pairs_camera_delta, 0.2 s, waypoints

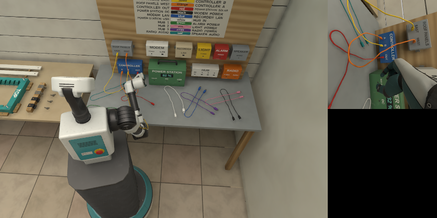R -148 -190 1655, 43 19 88, -58 -68 44, 12, tips 15 28 124, 15 66 126, 6 44 74, -10 40 66, -22 39 59. Base. Camera 2168, 1 -60 -80

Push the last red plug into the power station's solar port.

position x=+22 y=+16 z=-11 rotation rx=-1.8 ry=+7.7 rz=+14.1 thumb thumb_x=+0 thumb_y=-1 thumb_z=+0 index index_x=+0 index_y=+0 index_z=+0 middle middle_x=+0 middle_y=+0 middle_z=-1 ring ring_x=+0 ring_y=+0 ring_z=+0 little little_x=+0 little_y=+0 little_z=+0 | base forward=+0 left=+0 turn_left=+0.0
